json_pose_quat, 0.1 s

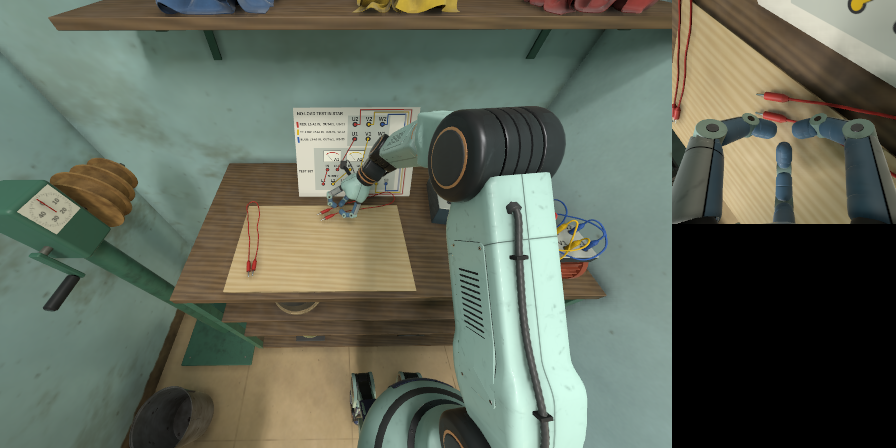R 548 199 947, -1 51 -86, 3 -86 -51, 20, tips 0 -17 133, 15 9 133, -16 9 133. Base. Camera 47 209 1521, 60 -1 -80, -1 -100 0
{"arm": {"position": [0.548, 0.199, 0.947], "rotation": [0.266, -0.964, -0.017, -0.001], "gripper": 0.020, "thumb": [0.000, -0.017, 0.133], "index": [0.015, 0.009, 0.133], "middle": [-0.016, 0.009, 0.133]}, "base": [0.000, 0.000, 0.000]}

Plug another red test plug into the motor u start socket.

{"arm": {"position": [0.548, 0.202, 0.945], "index": [0.015, 0.009, 0.132]}}
